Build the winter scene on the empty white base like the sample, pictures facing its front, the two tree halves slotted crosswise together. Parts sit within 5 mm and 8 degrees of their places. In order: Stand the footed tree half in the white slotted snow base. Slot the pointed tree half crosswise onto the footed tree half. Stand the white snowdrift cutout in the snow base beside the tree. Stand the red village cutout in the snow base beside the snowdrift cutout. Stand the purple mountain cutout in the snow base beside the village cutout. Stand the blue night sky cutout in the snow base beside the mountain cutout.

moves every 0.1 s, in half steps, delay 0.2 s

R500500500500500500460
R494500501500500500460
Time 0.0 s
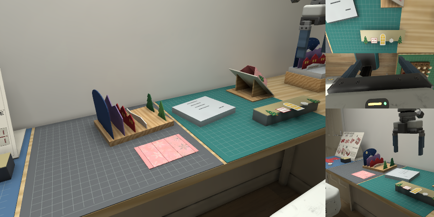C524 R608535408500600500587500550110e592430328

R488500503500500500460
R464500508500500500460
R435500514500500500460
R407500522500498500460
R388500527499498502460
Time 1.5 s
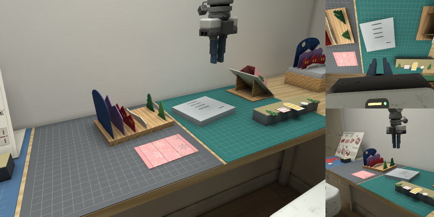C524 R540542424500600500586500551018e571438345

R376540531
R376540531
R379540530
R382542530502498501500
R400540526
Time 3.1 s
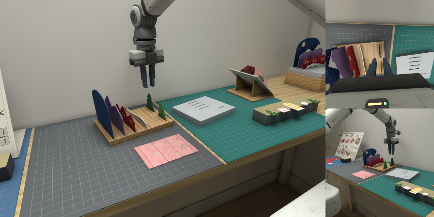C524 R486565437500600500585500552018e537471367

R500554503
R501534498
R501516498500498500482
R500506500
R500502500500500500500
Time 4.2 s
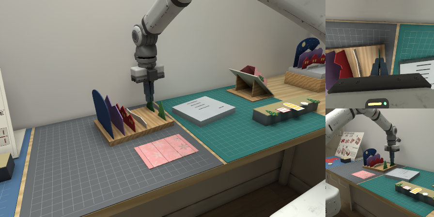C524 R486577438500600500585500553002e535477370

R508446499
R521434498
R550450497500504500500
R580476496500510500500
R605494495500532500500
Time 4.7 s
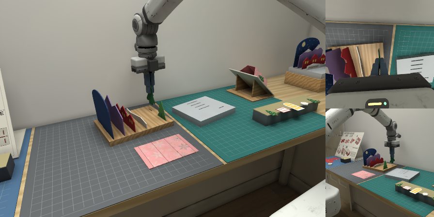C524 R488567438500600500585500553002e538471368

R621498494498556499500
R626500493498578499500
R625500495500592500500
R625500495500598500500
R625500495498598499500
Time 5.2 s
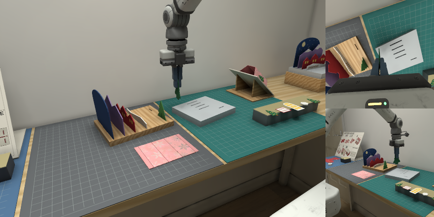C524 R518564436499600500600501508002e556456364

R618500494498596499500
R604502494500590497500
R572512496501572498500
R541522498500550500500
R517528500500526500500
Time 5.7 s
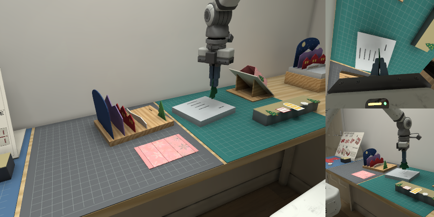C524 R549564435500600500571500429002e570450362

R506528499
R500516500
R500504500500500500500
hold
hold
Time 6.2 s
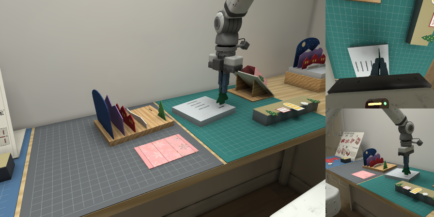C524 R552570435500600500558500418002e570452365

R498500499
R498504499
R497508498
R497512498
R498512499
R501512498
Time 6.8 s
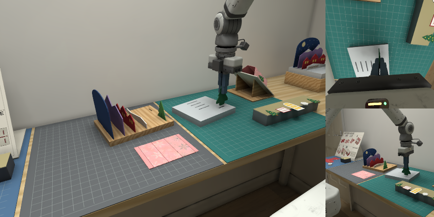C524 R552571434500600500558500418002e570452365

R501510498
R500510500
R500512500
R500514500
R500510500
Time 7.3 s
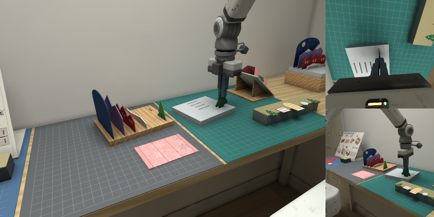C524 R552575434500600500558501418002e570454367

hold
R500502500500500500516
hold
hold
hold
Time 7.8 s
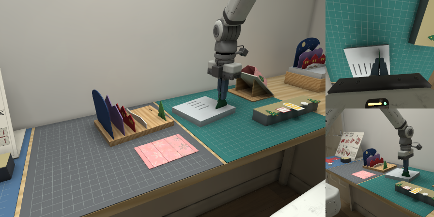C524 R552576434500600500558500418008e569454367

hold
hold
hold
R500484500
R500466500
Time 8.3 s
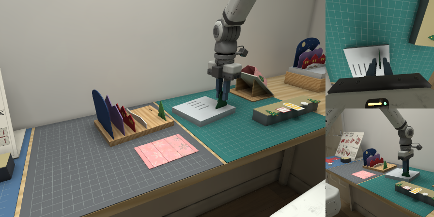C524 R552576434500600500558500418018e569454367

R500444500
R495434496
R478452493500492500500
R453478490500482500500
R422496485500456500500
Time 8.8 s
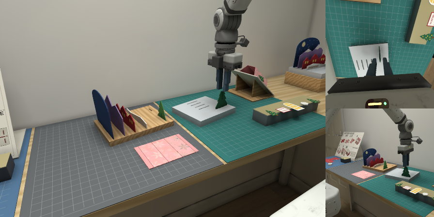C524 R551565434500600501558501419018e570449361

R398498480500432500500
R382500476500414500500
R377500475500406500500
R377500475500402500500
R379498476500402500500
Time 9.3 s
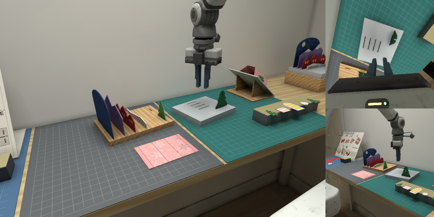C524 R530563430500600500589500454018e561450360

R389500479500406500500
R405500480499414502500
R438502487499438502500
R468502494499464502500
R487510498500484500500
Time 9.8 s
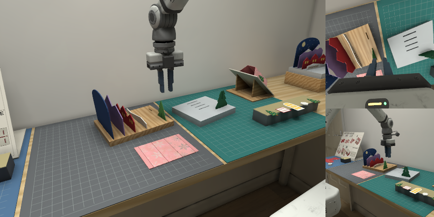C524 R498563423500600500590500544018e544457358

R496516499
R500514500
hold
R503500500
hold
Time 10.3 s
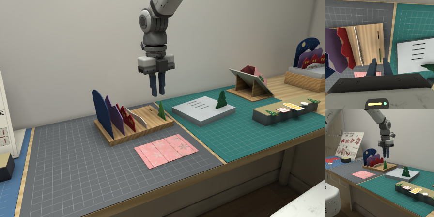C524 R495566423500600500585500553018e543459359

hold
hold
R500530500
R498558499
R498566499
R500550500
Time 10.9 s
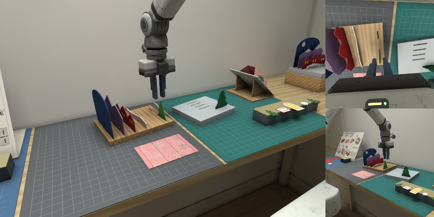C524 R495572423500600500585500553018e541461361

R503530500
R500516500502500501482
R500506500
hold
hold
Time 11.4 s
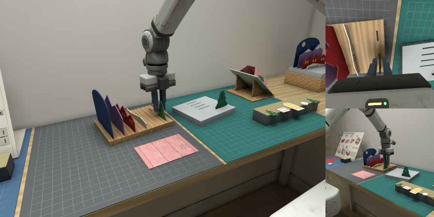C524 R495580423500600500585500553011e540465363

R500498500
R500486500
R502468501
R507434500
R520408503
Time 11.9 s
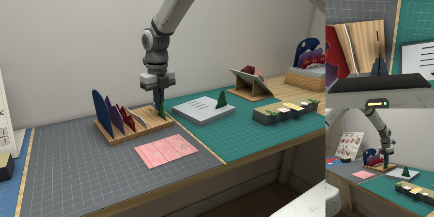C524 R495578423500600500585500553002e540464363

R549402511500498500500
R577418519
R602450527498498499500
R615478532498496499500
R622496532
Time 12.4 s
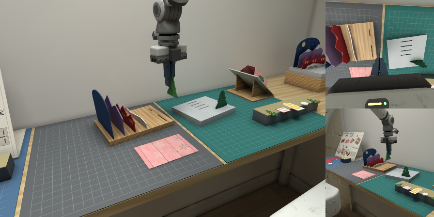C524 R510556427500600500584500554002e553451357

R622498532500496500500
R616498530
R609500527501496498500
R585502522
R558504515
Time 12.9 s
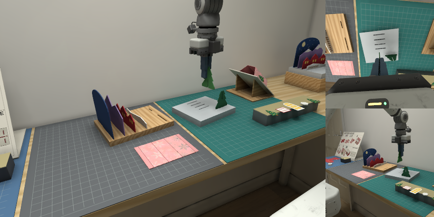C524 R542556435499600500582501557002e567448359

R529510508500498500500
R510518503
R500514500
hold
hold
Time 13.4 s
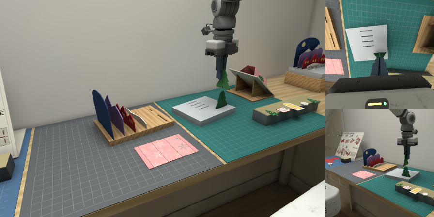C524 R550558437499600500581501558002e570449361

hold
R500500500
R500502500
R500506500
R500510500
R500512500
R500512500
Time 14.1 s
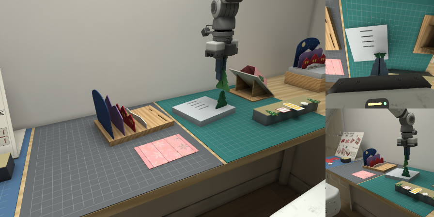C524 R550559437499600500581501558002e570449362

R501510498
R501510498
R500512500
R500512500
R500512500
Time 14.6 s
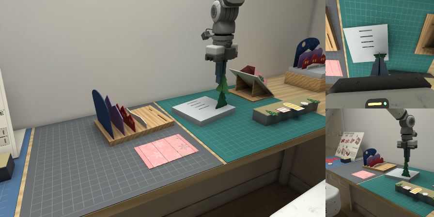C524 R550562437499600500581500558002e570450363

R500510500
R500510500
R500512500
R500512500
R500510500
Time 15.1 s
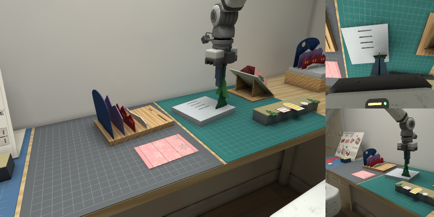C524 R550566437499600500581500558002e570452365

R501510498
R501512498
R500512500
R500512500
R500510500
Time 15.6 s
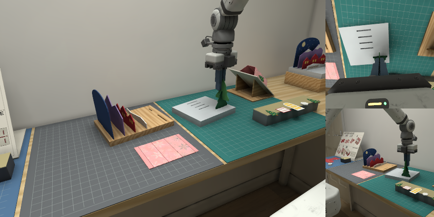C524 R550569437499600500581501558002e569453366

R500510500
R500510500
R500512500
R500512500
R500512500
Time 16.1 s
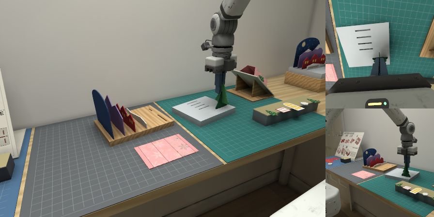C524 R550572437499600500581501558002e569454367

R500510500
R500510500
R500510500
R500510500
R500508500
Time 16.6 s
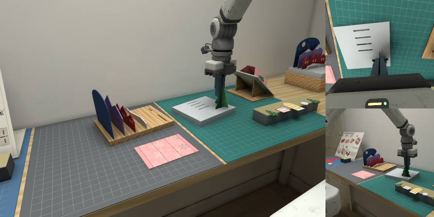C524 R550575437499600500581501558002e568456369

R500504500500500500516
hold
hold
hold
R501498498
